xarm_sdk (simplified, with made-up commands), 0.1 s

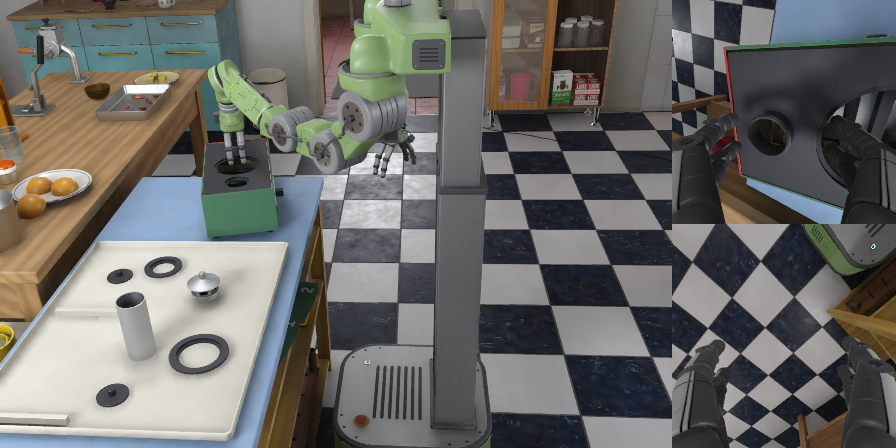R 65 -597 724, 0 0 -100, 69 72 0, 126, tips 18 -74 147, 18 74 147, -18 74 147, -18 -74 147. L 524 -286 931, 6 -31 -95, -22 92 -31, 102, tips 18 59 147, 18 -59 146, -18 -59 146, -18 59 147. Base. Camera -20 1629 1756, 12 -86 -49, -99 -10 -5
right.set_servo_cartesian([64.7, -597.4, 723.8, 179.9, -0.3, 136.2])
right.set_gripper_position(850)
right.move_thumb(18.4, -73.9, 146.7)
right.move_index(18.4, 73.7, 146.7)
right.move_middle(-18.4, 73.7, 146.7)
right.move_ring(-18.4, -73.7, 146.7)
left.set_servo_cartesian([523.9, -285.9, 931.3, -161.8, -0.6, -166.9])
left.set_gripper_position(688)
left.move_thumb(18.2, 59.0, 146.8)
left.move_index(18.4, -59.0, 146.3)
left.move_middle(-18.4, -59.1, 146.4)
left.move_ring(-18.4, 59.2, 146.5)
base.move(0.0, 0.0, 0.0)

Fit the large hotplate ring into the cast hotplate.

right.set_servo_cartesian([64.5, -597.2, 724.1, 179.9, -0.2, 136.2])
right.move_index(18.4, 73.6, 146.7)
right.move_middle(-18.4, 73.6, 146.7)
right.move_ring(-18.4, -73.6, 146.7)
left.set_servo_cartesian([524.5, -285.0, 953.1, -161.9, -0.6, -167.0])
left.set_gripper_position(689)
left.move_index(18.4, -58.6, 146.4)
left.move_middle(-18.4, -59.3, 146.4)
left.move_ring(-18.4, 59.0, 146.3)
